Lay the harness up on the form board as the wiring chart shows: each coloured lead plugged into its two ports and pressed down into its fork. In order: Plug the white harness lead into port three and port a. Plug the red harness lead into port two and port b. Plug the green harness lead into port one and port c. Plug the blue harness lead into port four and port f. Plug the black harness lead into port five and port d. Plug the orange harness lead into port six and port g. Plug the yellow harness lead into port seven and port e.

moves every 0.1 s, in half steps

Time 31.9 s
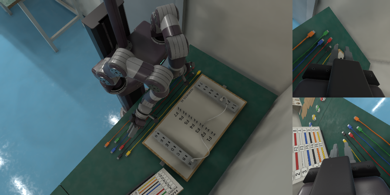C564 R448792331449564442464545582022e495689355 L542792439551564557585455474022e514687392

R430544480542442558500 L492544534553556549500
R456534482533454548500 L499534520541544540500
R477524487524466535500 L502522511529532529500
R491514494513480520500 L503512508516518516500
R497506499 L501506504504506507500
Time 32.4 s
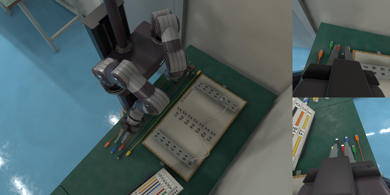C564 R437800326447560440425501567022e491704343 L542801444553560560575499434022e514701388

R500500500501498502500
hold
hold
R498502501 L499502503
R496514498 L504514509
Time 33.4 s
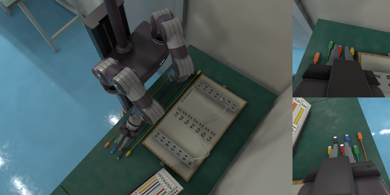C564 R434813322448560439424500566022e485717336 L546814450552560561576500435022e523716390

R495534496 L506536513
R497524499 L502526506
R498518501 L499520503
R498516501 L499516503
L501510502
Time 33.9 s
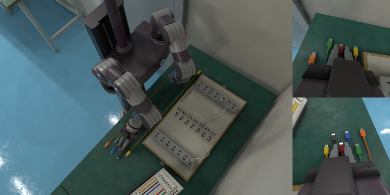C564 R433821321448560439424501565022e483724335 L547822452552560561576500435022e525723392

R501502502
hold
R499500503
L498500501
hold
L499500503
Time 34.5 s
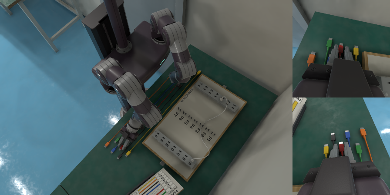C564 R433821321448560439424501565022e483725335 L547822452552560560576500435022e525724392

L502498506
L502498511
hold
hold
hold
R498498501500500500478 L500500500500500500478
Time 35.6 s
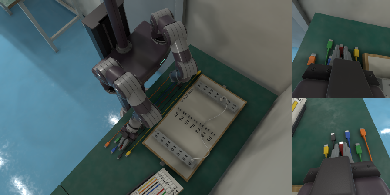C564 R433821321448560439424501565015e483724335 L547822453552560560576500435015e527723393

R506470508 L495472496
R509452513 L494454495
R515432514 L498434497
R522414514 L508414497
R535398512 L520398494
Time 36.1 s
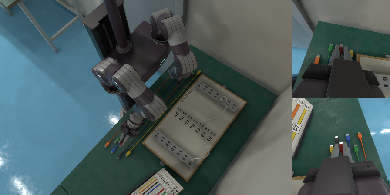C564 R437806324449561439424501565015e489709340 L547807451552561560576500434016e526707392

R553386510 L530388487
R572380507499502503500 L542382476
R587378504 L553380464503500498500
R601380496 L559380448
R611384485 L562382431
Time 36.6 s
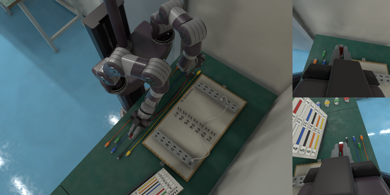C564 R458774325449561440424501565015e493670359 L560775441552561559575500434015e530670403

R616394472 L566390416
R619408458498502501500 L571406406
R618426446498502501500 L578426398
R613446435 L583446398
R604464432 L583464405
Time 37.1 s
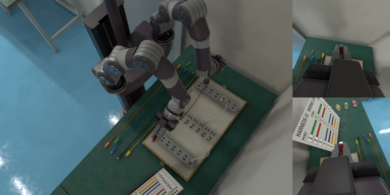C564 R490751313447561441425500567015e489657363 L580752416552561560576500435015e530657410

R591480431 L580480419501502497500
R575492437 L573492433
R564498444 L563496443
R552498455 L552498455
R540498463 L541498465
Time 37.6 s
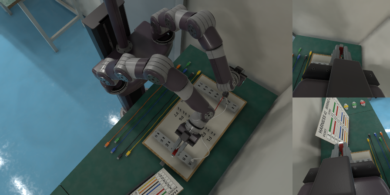C564 R510748297447560441425500567015e496667356 L599749397552560560575500434015e538667404

R530498473 L531498474
R518498483 L519498485
R509498492 L510500493
R502498499500500500500
L498498501
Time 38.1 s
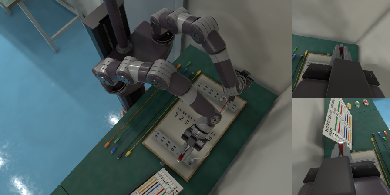C564 R515748293447560440425500566015e498671354 L604749393553560560575500434015e540671402

hold
hold
hold
hold
R493498504 L495498506
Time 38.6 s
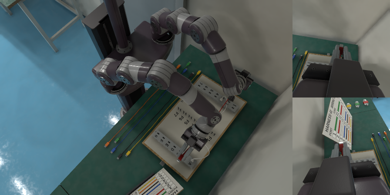C564 R515748293447560440425500566015e498671354 L604749393553560560575500434015e540671402

R486498512 L488498511
R477498520 L477498520
R466498528 L465498531
R454496539 L453496541
R444498550 L443496548
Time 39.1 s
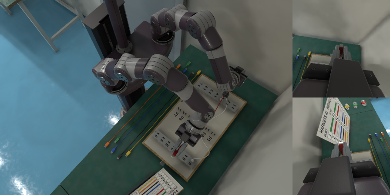C564 R508748298448560440425500566015e495665357 L597749399554560559575499433015e537665405

R431500562 L434500559
R420504567 L425504571
R406516569 L419516584498498504500
R395532569 L417534595496498505500
R385554566 L420556603493498507500
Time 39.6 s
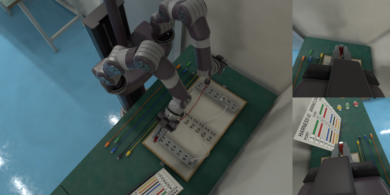C564 R485752316448560439425501566015e488656364 L577754420553562558575499433015e529656412

R382572561 L425574607492498510500
R385590552e538558484 L436592604489500512500
R394604543 L444606599486500515500
R407612537 L450614587484498516500
R419612531 L459614574483498514500
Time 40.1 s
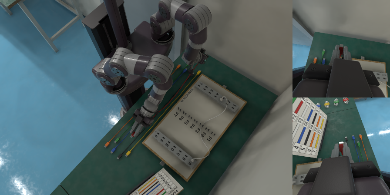C564 R456779329446559440425500566015e498677360 L560780447545572552575500434015e537670412

R433614526 L464616561485500513500
R447612522 L473612545486500512500
R463606513502500496500 L484604530487500509500
R477598506 L492594520488502508500
R486580497 L499578513492502506500
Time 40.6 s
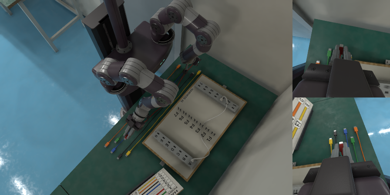C564 R443809333446560440426500567015e501713355 L554811459537582544575501434015e551699419

R488562493 L507560510
R493540493e489526491 L507538507e525542512
R494522495 L503522505
R496510498 L502508503
hold
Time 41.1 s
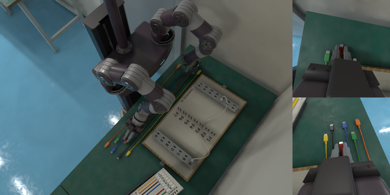C564 R441820331447561441425500567015e498723352 L556821461537583543575501434015e556709423

hold
hold
L500498500500500500510
L500500500500500500507
hold
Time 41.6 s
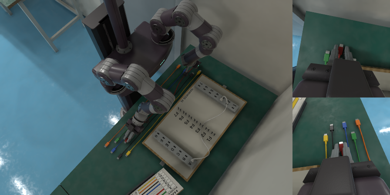C564 R441820331447561441425500567015e498723352 L556821461537583542575501434022e556709423

L498498501
hold
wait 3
L498500501505500494500
L498500501514500485500
L496500501523500480500
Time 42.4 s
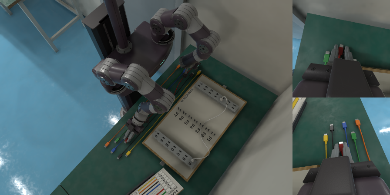C564 R441820332447561441425500566015e498723352 L556822461542577548575500434022e553712418

L497500499526500475500
L497500499525500476500
L497498499519500482500
hold
L498500501503502498500
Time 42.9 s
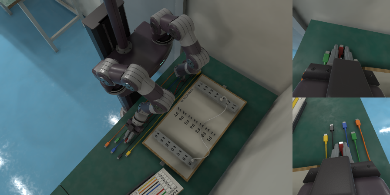C564 R441820331447561441425500566015e498723352 L555822461553560560575499434022e541723404

hold
hold
L498498501498500501478
hold
L498500501500500500500
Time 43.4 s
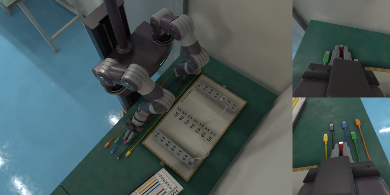C564 R441820331447561441425500567015e498723352 L555822461553561559575500434015e541723404

hold
R500496500 L500496500
R501490502 L497490499
R502480506 L495480496
R504462509 L493462493
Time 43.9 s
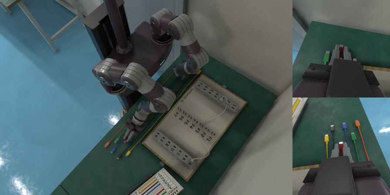C564 R442817332447561441425500566015e498721352 L555819460553561559575500434015e540722403

R510444510 L492444491
R512426507 L495424489
R517408500 L502406484
R530394494 L511390473
R544386487 L519382463
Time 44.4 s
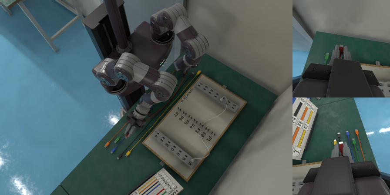C564 R448793332448562441425500566015e500697357 L556794454553562559575500433015e536697401

R560382481 L526380449503498498500
R572382475 L534380436
R588384466498500504500 L544382419
R599390461 L552388409
R611400453e471432515 L562398400
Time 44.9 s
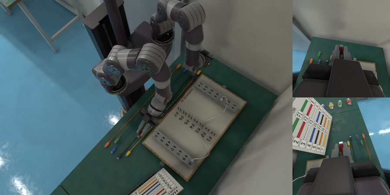C564 R472762324447561440425500566015e490661364 L567762432553561559575499434015e529662410

R617416445 L569414395
R614438437 L577436397
R610456430 L581456402502500499500
R597474429 L580474414
R585488433 L578486426
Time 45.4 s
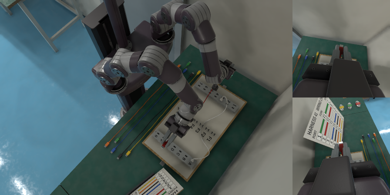C564 R501749306446560441426499567015e492660361 L588749406552560560576501435015e532660408

R570494440 L569494438
R557496449 L558498451
R545498460 L546498461
R536498468 L535498469
R524498479 L523498480
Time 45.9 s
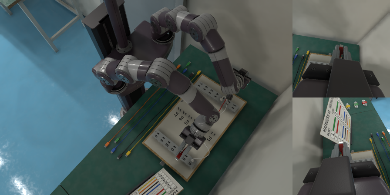C564 R514748294447560441425499566015e498670355 L602749394552560560575500434015e539669403

R513498487 L514498488500500500500
R504500495 L507498496
hold
R498498501
hold
hold
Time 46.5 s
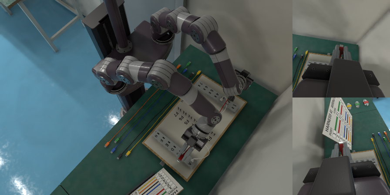C564 R516748293447560440425500566015e499672354 L603749393552560560575500434015e540671402

R497506502 L497506502
R495516503 L495516503
R495526503 L495526503
R498534504 L497534502
R499542503 L498542501
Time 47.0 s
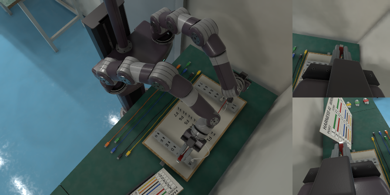C564 R515754293447560440425499566015e500675353 L603755393552560560575500434015e541674400

R498550501 L498550501
R497556502 L497558502
R499560506501500497500 L494560499497500499500
R502554506493508490500 L493552497490494492500
R502544506485518479500 L495542496482484484500
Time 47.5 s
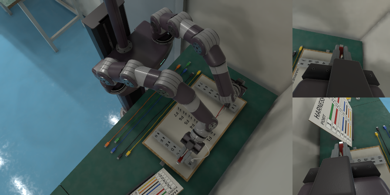C564 R516770293447560441427503568015e504685351 L602770393552561560577497436015e543684396

R503532508474532462500 L494534495467466469500
R505524511464548447500 L490526492452450455500
R508520512457560437500 L489522491442440447500
R508518512452568433500 L489520488437434443500
R508518512451572432500 L489520488437428443500
